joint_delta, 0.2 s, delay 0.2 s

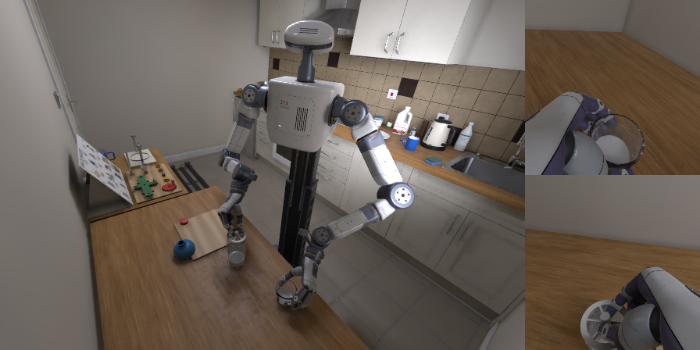R joints 13 18 -43 113 -7 -65 88, 518 -16 1010, 28 55 -78, 91 -42 3, 2, tips 16 35 125, 16 59 125, 6 44 65, -10 42 58, -22 41 52. L joints 16 43 -54 93 -24 -38 146, 570 218 900, 54 -55 -64, -71 -70 0, 55, tips 15 -11 124, 21 -81 125, 4 -81 126, -12 -77 122, -28 -77 109. Torso joints 881. Camera 1038 363 1620, -76 -41 -50, -50 86 5

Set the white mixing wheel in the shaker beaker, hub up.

R495501500492496512502498t500506498i501494498m500500501r500500500l500500500 L500499500498499501500485t500497500i500502500m500502500r500501500l500500500
